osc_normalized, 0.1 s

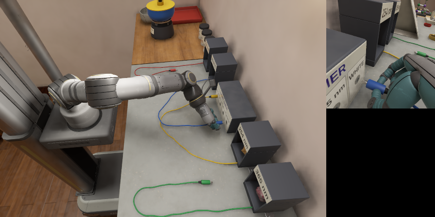R 612 -102 31, 58 -2 -81, -3 -100 1, 3, tips 15 26 91, 16 45 92, 6 37 53. Base. Camera 409 -506 631, -1 65 -76, 100 -6 -6

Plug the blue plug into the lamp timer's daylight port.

[0.013, -0.003, 0.001, 0.000, 0.000, 0.000, 1.00, 0.000, 0.000, 0.000, 0.000, 0.000, 0.000, 0.000, 0.000, 0.000, 0.000, 0.000, 0.000]
